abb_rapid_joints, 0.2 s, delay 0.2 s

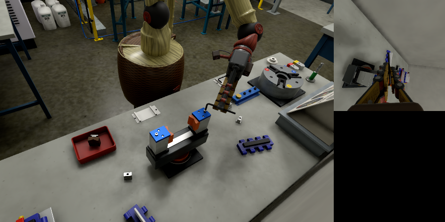R joints 7 -11 55 89 -79 55 35, 559 -289 243, 20 -84 -50, 11 -49 86, 4. Torso joints 207. Camera 684 -769 692, -39 56 -73, 78 63 7
MoveAbsJ [6.9,-10.9,55.1,89.4,-79.1,55.4,35.2], vmax, fine, tool0;
g_MoveTo 3.8;
Set_torso [206.9];

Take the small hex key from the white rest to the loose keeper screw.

MoveAbsJ [6.9,-10.8,55.3,89.3,-79.3,55.3,35.6], vmax, fine, tool0;
g_MoveTo 0.0;
